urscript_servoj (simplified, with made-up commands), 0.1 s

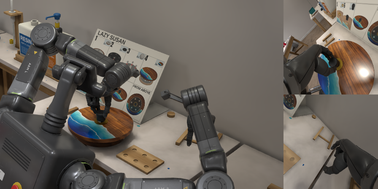R joints 132 55 -75 109 87 -85 37, 572 -208 128, 0 1 -100, 95 32 1, 47, tips 15 4 123, 15 89 124, 6 43 74, -10 40 66, -22 39 60. L joints 162 22 -113 110 121 -112 164, 459 154 97, 1 0 -100, 2 -100 0, 30, tips 16 -23 124, 24 -69 125, 7 -67 125, -10 -43 56, -22 -42 51. Torso joints 48. Camera -443 -940 890, 64 63 -45, 72 -69 7
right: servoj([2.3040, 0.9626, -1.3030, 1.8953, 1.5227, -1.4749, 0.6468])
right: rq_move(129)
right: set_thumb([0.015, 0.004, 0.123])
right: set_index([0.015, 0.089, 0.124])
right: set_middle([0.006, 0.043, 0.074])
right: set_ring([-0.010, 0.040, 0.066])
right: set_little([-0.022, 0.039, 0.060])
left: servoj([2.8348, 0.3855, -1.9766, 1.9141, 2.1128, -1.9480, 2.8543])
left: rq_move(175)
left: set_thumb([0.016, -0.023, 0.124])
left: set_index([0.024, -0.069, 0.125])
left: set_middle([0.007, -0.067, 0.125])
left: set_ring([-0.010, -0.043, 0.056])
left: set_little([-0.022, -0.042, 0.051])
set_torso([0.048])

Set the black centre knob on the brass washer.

right: servoj([2.3051, 0.9620, -1.3026, 1.8942, 1.5234, -1.4760, 0.6464])
right: set_thumb([0.014, 0.004, 0.123])
right: set_index([0.015, 0.090, 0.124])
right: set_ring([-0.010, 0.041, 0.066])
right: set_little([-0.021, 0.039, 0.060])
left: servoj([2.8307, 0.4145, -1.9394, 1.9813, 2.0285, -1.9259, 2.7359])
left: rq_move(214)
left: set_thumb([0.016, -0.040, 0.120])
left: set_index([0.023, -0.059, 0.123])
left: set_middle([0.006, -0.057, 0.122])
left: set_ring([-0.010, -0.043, 0.055])
left: set_little([-0.021, -0.042, 0.051])
